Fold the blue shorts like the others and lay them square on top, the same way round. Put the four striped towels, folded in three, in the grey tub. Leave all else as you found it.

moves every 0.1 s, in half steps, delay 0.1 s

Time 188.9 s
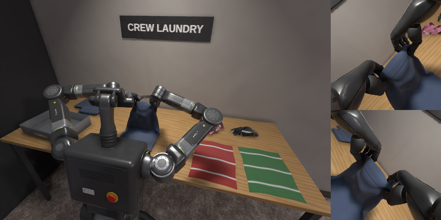C530 R482626473496598521478478595001t518547620i522564626m505562625r487557622l473558609e559603404 L452627479512598518446522419001t517454621i522437626m504440625r487444622l473443609e354590438

R510498528 L506498529 B486500501
R509498529 L505498531 B485499501
R511498530 L505498531 B484499501
R511498530 L508498531 B484500501
R511496530 L506496532 B484500501
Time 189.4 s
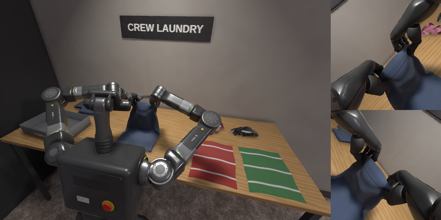C530 R482627473496598521477478595001t518547620i522564626m505562625r487557622l473558609e555604399 L452627479512597519445522419001t517454621i522437626m504440625r487444622l473443609e355591433

R511498533 L505496534500500500500 B483500501
R511498533 L505498534 B483500501
R511496533503502500500 L508496533e519500509 B483499500
R509496532 L507496535 B484499501
R512498532500502500500 L508496533 B483500501
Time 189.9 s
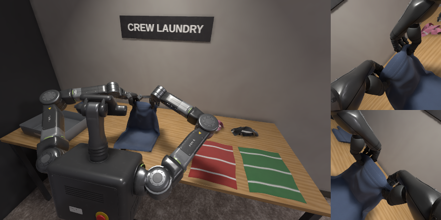C530 R482626473496598522477478595001t518547620i522564626m505562625r487557622l473558609e551606393 L451627479512598519445522419001t517454621i522437626m504440625r487444622l473443609e357592426

R511498533 L508496533 B483500501
R509498532 L505498534 B483500501
R511496530 L505498534 B483500501
R512496532 L506498532 B484499501
R511496530 L506496532 B484499501
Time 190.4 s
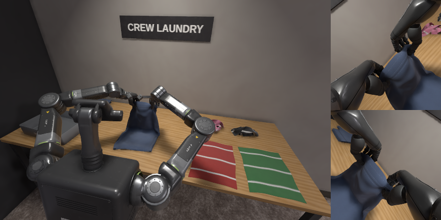C530 R482627473496598521477478595001t518547620i522564626m505562625r487557622l473558609e546607387 L451627479512598519446522419001t517454621i522437626m504440625r487444622l473443609e359594419

R512498532 L508496531 B485500501
R511498530 L505498531e522502508 B485500500
R508496528 L503496530 B485500500
R509496526 L505496528 B486500501
R509496524 L505496525500502500500 B487499501
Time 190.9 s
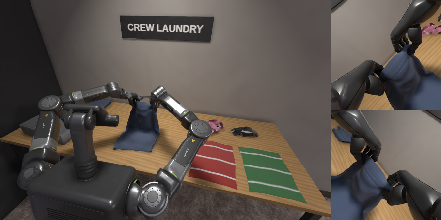C530 R482627473496598521477478595001t518547620i522564626m505562625r487557622l473558609e540607382 L451626479512598519446522419001t517454621i522437626m504440625r487444622l473443609e363594413

R509498524 L505498525 B488499501
R510498522 L506498524 B488500501
R509496521 L503496521 B489500500
R505496518 L501496520 B490500500
R507496517 L503496518 B491500500
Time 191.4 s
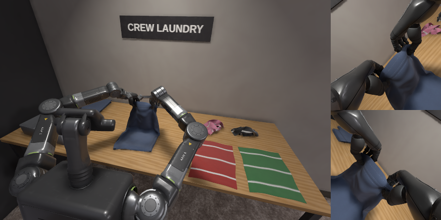C530 R482626473496598522477478595001t518547620i522564626m505562625r487557622l473558609e535608379 L452626479512598518445522419001t517454621i522437626m504440625r487444622l473443609e366596409

R507498514500502500500 L502498515 B492500501
R507498514 L502498513 B493500501
R505496510 L501496511 B494500500
R505496510 L499496510 B495500500
R503496505 L499496507 B496500500
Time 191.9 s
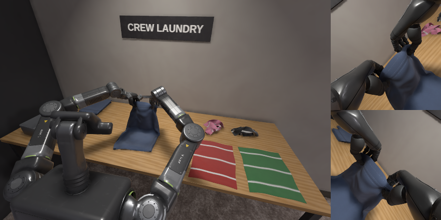C530 R482627473496598521478478595001t518547620i522564626m505562625r487557622l473558609e531608377 L451627479512598518445522419001t517454621i522437626m504440625r487444622l473443609e368598405

R505496504 L499496504 B497500500
R504496501
hold
R503498500
L497498500
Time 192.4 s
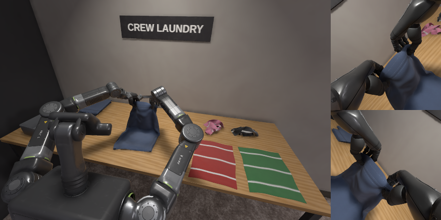C530 R482626473496598521477478595001t518547620i522564626m505562625r487557622l473558609e530608376 L451626479512598519445522419001t517454621i522437626m504440625r487444622l473443609e369598405

hold
L498496499
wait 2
R500498497 L500498497
R500500494 L500500494
R499504492 L498504490
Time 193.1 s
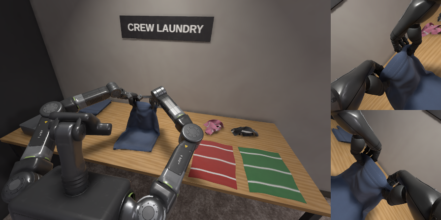C530 R482627473496598521477478595001t518547620i522564626m505562625r487557622l473558609e530608376 L452627479512598519445522419001t517454621i522437626m504440625r487444622l473443609e369598405

R500508484503500500500 L498508485503500500500
R498514477506498500500 L496514478506500500500
R497522470507500498500 L494520471507498498500
R496528465507500498500 L493526465507498498500
R496532462508500499500 L492532461508500499500
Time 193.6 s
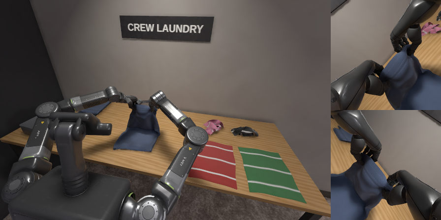C530 R481631469497597525477475594001t518547620i522564626m505562625r487557622l473558609e535610374 L451631474512597522446526420001t517454621i522437626m504440625r487444622l473443609e365599404

R496534459508498499500 L493534459508500499500
R496534459507498498500 L493534459507500498500
R496534459506500500500 L493532459507498498500e477508496
R496534459506500500500 L491534458506498500500e478506494
R496534459506500500500 L491534458506500500500e480508496
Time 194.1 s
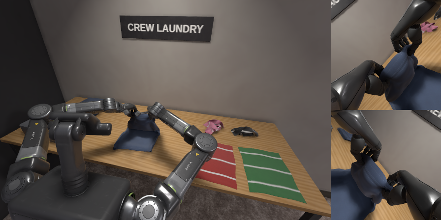C530 R480640459497595532476468592001t519547620i522564626m505562625r487557622l473558609e544615368 L449640465514595529447532421001t517454621i522437626m504440625r487444622l473443609e356601402

R496534462504500498500 L492534461506500500500
R496530462504500498500 L492532461
R496534459504500498500 L492534461503498500500
R496534459504500498500 L492534461503498500500
R497534460503502500500 L492534461504500501500
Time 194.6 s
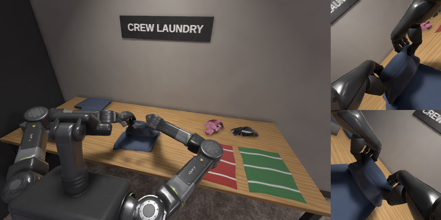C530 R478649449498593536475464590001t519547620i522564626m505562625r487557622l473558609e550620364 L448649455514593533448536423001t517454621i522437626m504440625r487444622l473443609e351604401

R496534459503502500500 L492534461504500501500
R496534459504500498500 L492534461503500500500
R494534461 L492534461503500500500e492518501
R496534462503500500500 L492534461503500500500e494514500
R496532459 L492534461503498500500
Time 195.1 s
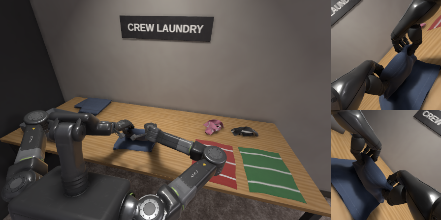C530 R477659439498592539475462589001t519547620i522564626m505562625r487557622l473558609e553626360 L446658445515592537447539424001t517454621i522436626m504440625r487444622l473443609e348609402

R496536459501502498500 L491536458503500500500
R496532462501502498500 L492534461
R496532462501500498500 L492534464502500501500
R496528468 L494528468
R497522473 L495522472
